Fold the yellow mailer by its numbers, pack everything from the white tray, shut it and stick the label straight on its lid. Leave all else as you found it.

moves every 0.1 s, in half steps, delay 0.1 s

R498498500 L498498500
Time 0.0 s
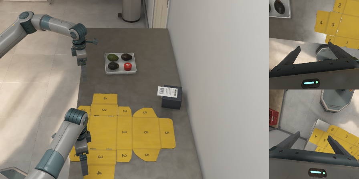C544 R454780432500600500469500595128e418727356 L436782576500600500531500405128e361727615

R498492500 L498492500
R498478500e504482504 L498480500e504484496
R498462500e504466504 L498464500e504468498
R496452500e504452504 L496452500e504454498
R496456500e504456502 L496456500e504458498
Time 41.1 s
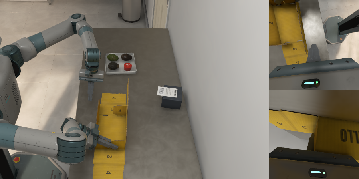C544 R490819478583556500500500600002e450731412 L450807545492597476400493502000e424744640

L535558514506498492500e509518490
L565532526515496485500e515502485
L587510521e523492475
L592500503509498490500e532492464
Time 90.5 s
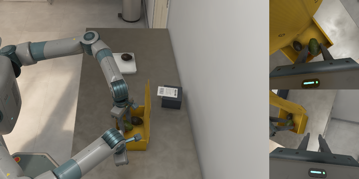C544 R500782439517591537518534408040e419730366 L500803494513599501450507414052e453728570

L500592500
L498554504
L496526504
hold
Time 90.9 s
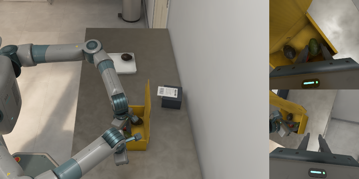C544 R500781439517591537518534408040e419730366 L501820492514599500450507414052e454738568

hold
hold
L498498502
hold
L498498504
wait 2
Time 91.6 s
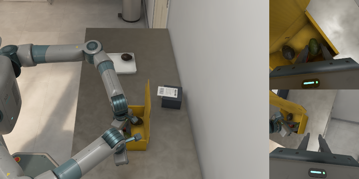C544 R500781439517591537518534408040e419730366 L501821493514599500450507414052e454738568

L498500504
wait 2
L498498502502500500509
L498488504
L498440504
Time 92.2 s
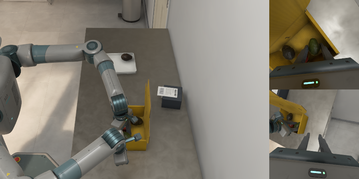C544 R500781439517591537518534408040e419730366 L501821493514599500450507414061e454738568

L497388514e489436511
L497366552
R496496502 L496376596
L496418640
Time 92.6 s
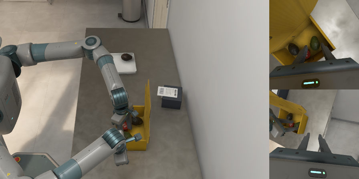C544 R500781439517591537518534408040e419730366 L501806497514599501450508414061e452727574

L494458666498496502500e470480640
L493486682498488504500e463494646
L493496686500482504500e456502644
L491500688500476506500e452508635
